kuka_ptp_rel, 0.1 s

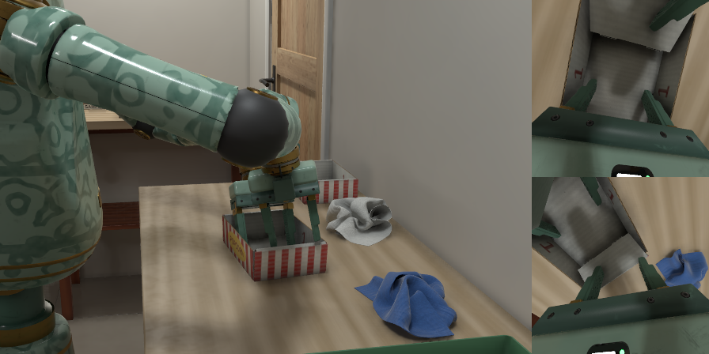R joints 73 26 -89 101 90 -103 35, 461 -91 69, 19 -4 -98, 94 -29 20, 62. L joints 50 23 -66 91 86 -84 -6, 444 15 17, 3 -43 -90, -100 -6 0, 80. Torso joints 390. Base. Camera 144 -1097 443, 25 94 -25, 97 -25 1

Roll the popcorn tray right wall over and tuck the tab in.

R: PTP_REL {A1 -0.68, A2 0.05, A3 -2.10, A4 2.67, A5 -6.04, A6 -1.10, A7 2.01}
R: GRIP(65.5)
L: PTP_REL {A1 -0.04, A2 0.10, A3 -0.01, A4 0.21, A5 -0.04, A6 0.00, A7 0.09}
